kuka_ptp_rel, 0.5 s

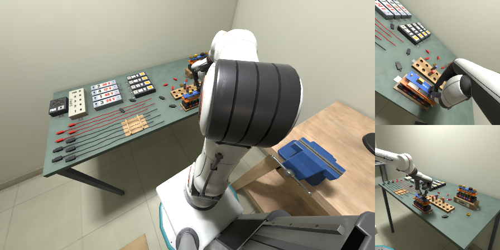R joints 42 -5 112 14 52 -71, 493 -283 126, -2 -9 -100, 100 -3 -2, 4, tips 22 49 176, 22 85 178, 9 64 89, -14 61 80, -31 59 72. Torso joints 351. Base. Camera 3 116 589, 50 -32 -80, -54 -84 0

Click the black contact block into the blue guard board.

PTP_REL {A1 -0.09, A2 0.72, A3 0.04, A4 0.57, A5 -0.85, A6 -0.16}
GRIP(0.0)
SET_thumb({thumb_x -0.2, thumb_y -1.1, thumb_z 0.1})
